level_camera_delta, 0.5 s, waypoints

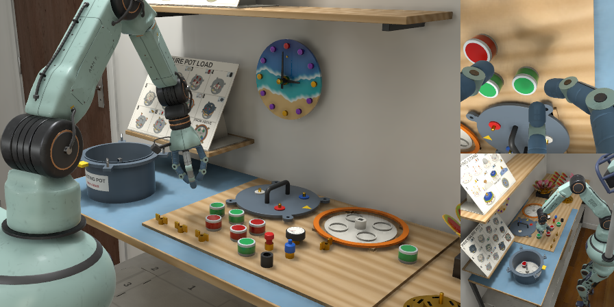R -107 535 1511, 20 98 -5, -5 7 100, 43, tips 0 -54 147, 15 8 146, -15 9 147. Base. Camera 658, 0 29 96, 100 0 0

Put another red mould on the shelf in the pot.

R560550428499511499501t500499500i500500500m500500500 B500500500
